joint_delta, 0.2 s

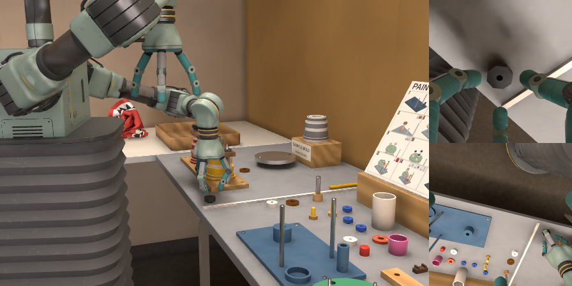R joints 117 42 -78 123 -102 129 131, 342 -171 370, 0 0 -100, 0 100 0, 142, tips 0 -82 147, 71 41 147, -71 41 147. L joints 67 33 -79 111 -147 117 40, 445 132 53, 0 0 -100, 100 8 0, 47, tips 0 32 147, 27 -16 147, -27 -16 146. Torso joints 388. Base. Camera 414 -1198 473, 4 98 -21, 100 -4 -2

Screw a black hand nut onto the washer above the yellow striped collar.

Ri500500500 L482500496490490482500499i500500500m500501500 B500500500
